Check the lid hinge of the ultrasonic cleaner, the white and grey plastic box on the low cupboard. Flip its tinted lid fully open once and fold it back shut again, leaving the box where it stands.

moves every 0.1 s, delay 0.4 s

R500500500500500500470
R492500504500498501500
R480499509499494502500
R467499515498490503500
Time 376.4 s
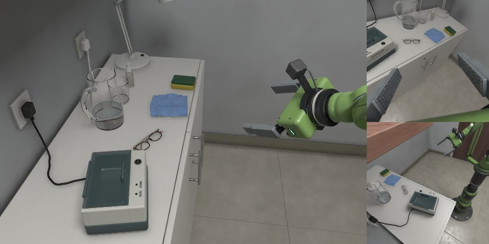C538 R542602392453552572559458569104

R457500517496487504500
R450503517495485505500
R448506514495484505500
R447510510494484504500
R449514506493485503500
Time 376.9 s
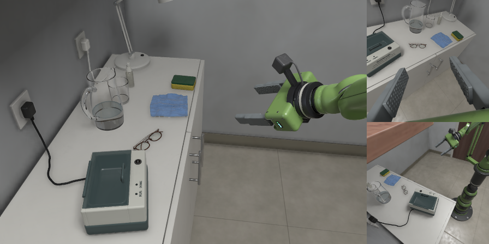C538 R533602396445551566553461575074

R449518503492485502500
R451521500492485501500
R453524496492486500500
R454527494492486500500
R457530491492487499500
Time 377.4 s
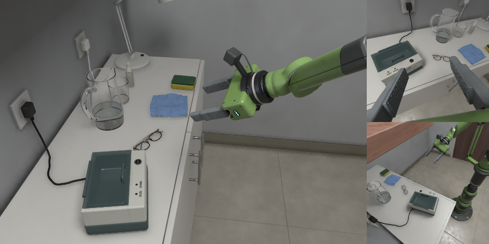C538 R506607402427553542533474591074

R459533489492488498500
R463535487492489497500
R466538485492489497500
R471537486493491497500
R478532488495493498500
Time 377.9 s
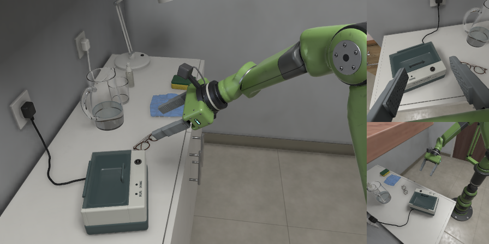C538 R483621399420558515509488599074

R486525492497496499500
R492518495499498499500
R497510499
R499504500
hold
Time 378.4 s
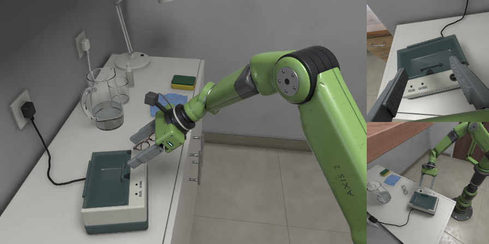C538 R467639393422562494492500600074

hold
R494508500500500500491
R487517500
R482522499500499500500
R483521500
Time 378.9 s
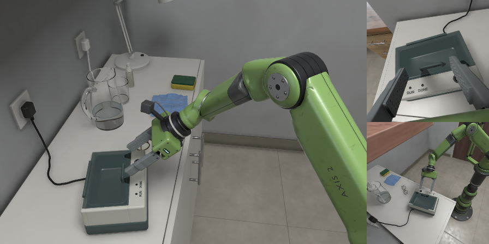C538 R466642392423563494492500600074

R487516500
R491510499
R495504500
hold
hold
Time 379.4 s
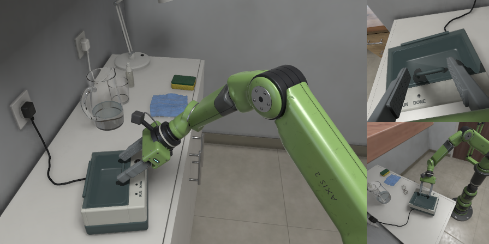C538 R459651392423563493491500600065

hold
R500500500500500500485
hold
hold
hold
hold
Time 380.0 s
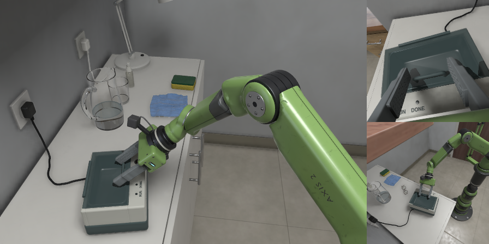C538 R457653392423563493491500600065

hold
R499496500500500499496
R498489499500500498500
R494481499500500496500
R490476499501500495500
R485473498501500494500
R481475498501500494500
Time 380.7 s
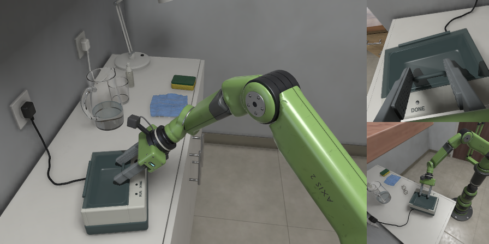C538 R457652392423563493491500600053

R477477497501500494500
R475482497500500494500
R472486497500500493500
R470490497501500493500
R472494497501500494500
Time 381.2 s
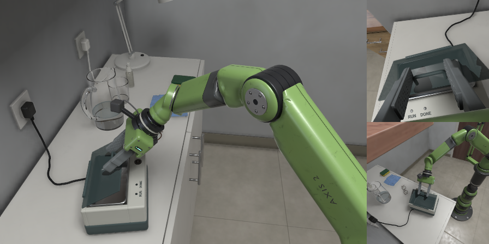C538 R452641391430571494491500600053

R477498497500500496500
R482500498500500497500
R488501499
R494501499500500499500
hold
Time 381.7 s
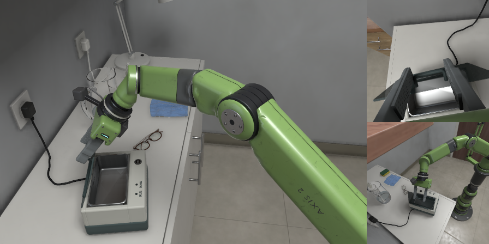C538 R438634390439579494491500600053

hold
hold
R500500500500500500513
hold
hold
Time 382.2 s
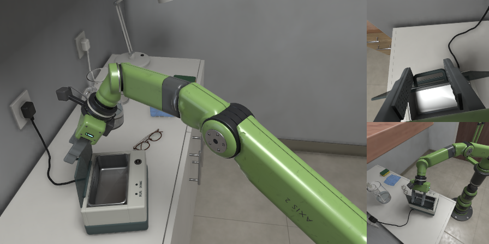C538 R433634389442581495491500600053

hold
R501497500500500501500
R502493500500500502500
R505488501500500503500
R507485502500500504500
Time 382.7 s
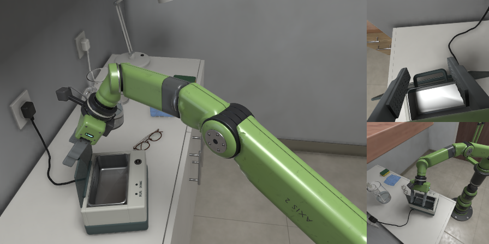C538 R433634389442581495491500600066

R510484502500500505500
R512487501499500505500
R512495501499500505500
R511504501499500504500
R504508500500500503500
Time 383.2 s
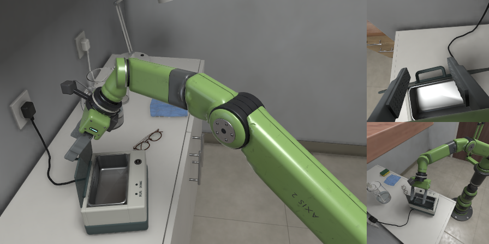C538 R435629390438578495491500600066

R492507499
R484506498
R482505498
R484504498
R488503499
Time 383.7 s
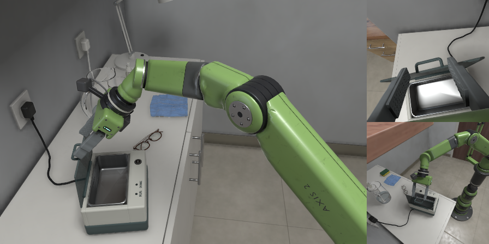C538 R439629390432573494491500600066

R493501499
hold
R499500500
hold
hold
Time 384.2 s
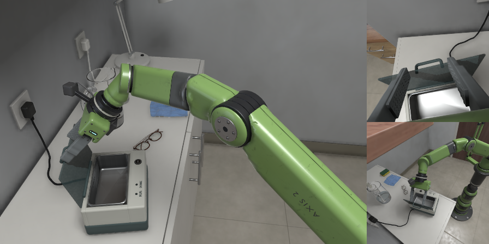C538 R432630389432573494491500600066

R498496500
R497493500
R493492499
R490495499
R488503499
R490511499
R497512500500500499500
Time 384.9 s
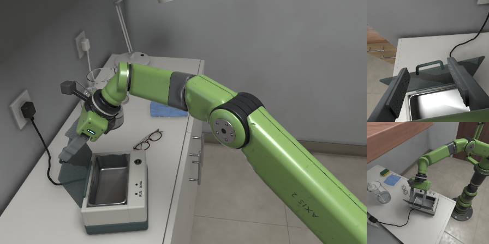C538 R431629389432573494491500600066

R505506501500500498500
R510502501500500497500
R513501501500500495500
R515502502500500494500
R515502502500500493500
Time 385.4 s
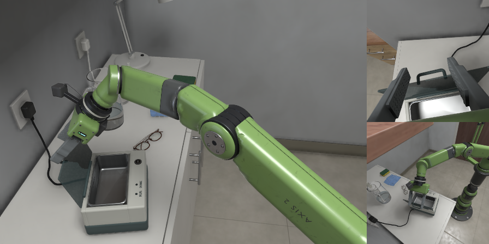C538 R427631389433574494491500600066

R512502501500500495500
R508502501500500496500
R501504500
R496506499
R494507499
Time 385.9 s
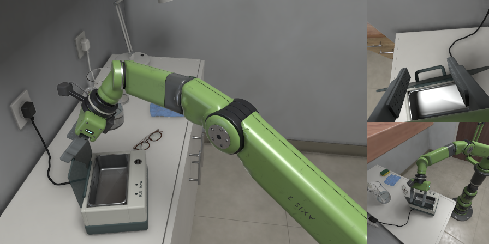C538 R433631389439579494491500600066

R496506500
hold
hold
hold
R500500500500500500484
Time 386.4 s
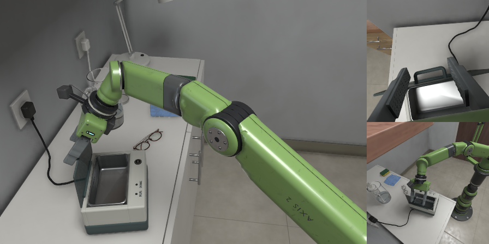C538 R433633389442581494491500600066

hold
hold
hold
R501500500
R506500501500500502500
R514500501500500503496
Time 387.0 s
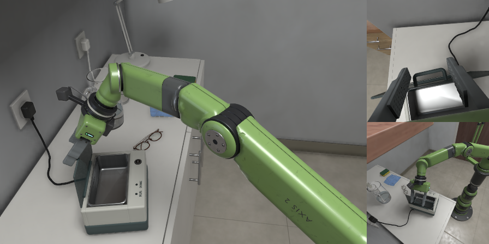C538 R433634389442581494491500600059

R523502502500500504500
R528505503499500506500
R530510503499500507500
R529515503499500506500
R527520503499500506500
